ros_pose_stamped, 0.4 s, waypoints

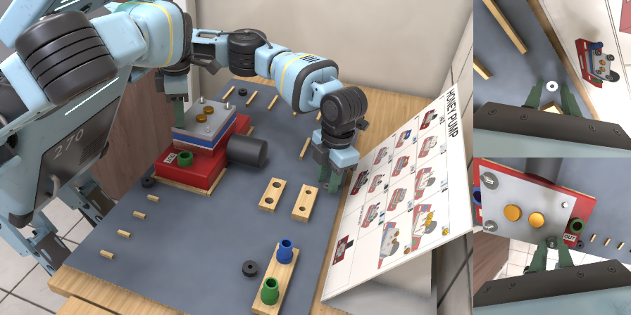R 310 102 141, 0 0 -100, 50 -87 0, 21. L 663 153 21, 0 0 -100, 72 -70 0, 35. Base. Camera 714 -551 626, -29 73 -62, 92 38 1
right_pose: {position: {x: 0.3097, y: 0.1015, z: 0.1410}, orientation: {x: -0.966, y: -0.260, z: -0.001, w: 0.000}}
right_gripper: {position: 0.0207}
left_pose: {position: {x: 0.6628, y: 0.1530, z: 0.0210}, orientation: {x: 0.921, y: 0.389, z: 0.001, w: 0.000}}
left_gripper: {position: 0.0346}
base: {forward: 0.0000, left: 0.0000, turn_left: 0.000}

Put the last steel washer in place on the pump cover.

right_pose: {position: {x: 0.3097, y: 0.1015, z: 0.1330}, orientation: {x: -0.965, y: -0.261, z: -0.001, w: -0.001}}
right_gripper: {position: 0.0162}
left_pose: {position: {x: 0.6630, y: 0.1530, z: 0.0194}, orientation: {x: 0.923, y: 0.384, z: -0.001, w: -0.001}}
base: {forward: 0.0000, left: 0.0002, turn_left: 0.000}
